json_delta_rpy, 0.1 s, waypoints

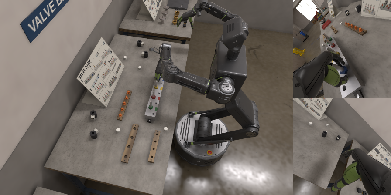R 335 -472 218, -1 0 -100, 100 0 -1, 96, tips 15 -12 123, 23 106 124, 6 106 125, -10 40 66, -21 39 60. L 452 -20 67, -1 0 -100, -9 -100 0, 37, tips 14 -21 124, 24 -73 125, 6 -73 125, -10 -40 66, -21 -39 59. Base. Camera 281 1034 1212, 15 -59 -80, -97 -24 -1

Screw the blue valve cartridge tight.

{"right": {"position": {"x": -0.2, "y": -0.2, "z": 0.0}, "rotation": {"roll": 0.2, "pitch": -0.4, "yaw": 0.0}, "thumb": {"thumb_x": -0.1, "thumb_y": 0.3, "thumb_z": 0.1}, "index": {"index_x": -0.6, "index_y": 0.1, "index_z": 0.0}, "middle": {"middle_x": -0.7, "middle_y": 0.0, "middle_z": 0.0}, "ring": {"ring_x": 0.0, "ring_y": 0.2, "ring_z": -0.1}, "little": {"little_x": 0.2, "little_y": 0.0, "little_z": 0.1}}, "left": {"position": {"x": 0.5, "y": 0.9, "z": -1.0}, "rotation": {"roll": 0.0, "pitch": 0.0, "yaw": -1.8}, "grip": 0.25, "thumb": {"thumb_x": 0.5, "thumb_y": -5.6, "thumb_z": 0.0}, "index": {"index_x": 0.0, "index_y": 7.3, "index_z": 0.0}, "middle": {"middle_x": 0.0, "middle_y": 9.1, "middle_z": 0.0}, "ring": {"ring_x": -0.1, "ring_y": -0.2, "ring_z": 0.1}, "little": {"little_x": 0.3, "little_y": 0.0, "little_z": -0.1}}, "base": {"forward": 0.0, "left": -0.2, "turn_left": 0.0}}
